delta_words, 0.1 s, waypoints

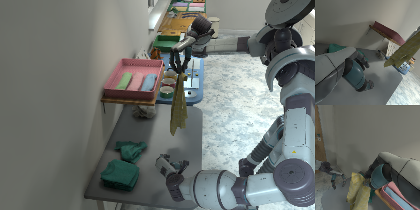R 105 595 1199, -6 93 -36, -92 -19 -33, 0, tips 21 44 154, 30 63 155, 5 62 155. L 69 972 954, 42 48 77, 88 0 -48, 50, tips 21 -23 153, 30 -93 154, 6 -93 154. Base. Camera 1892, -1 56 83, 100 1 0

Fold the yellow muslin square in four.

R away 1t501513496i500492497m501495498 L open 1i500499500m500500499 B500500500
